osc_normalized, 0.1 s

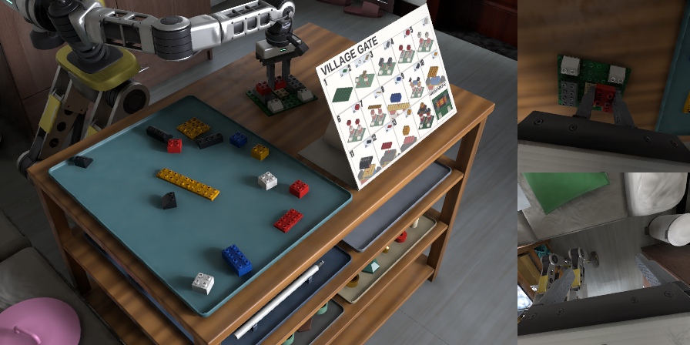R 281 -370 952, 0 0 -100, 0 -100 0, 110. L -324 554 852, 1 0 -100, 96 -29 1, 31. Base. Camera 606 1448 1691, -51 -54 -67, -71 70 -2

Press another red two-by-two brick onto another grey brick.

[0.000, 0.000, 0.000, 0.000, 0.000, 0.000, -1.00, -0.122, -0.027, 0.006, 0.003, -0.002, 0.011, 1.00, 0.000, 0.000, 0.000]
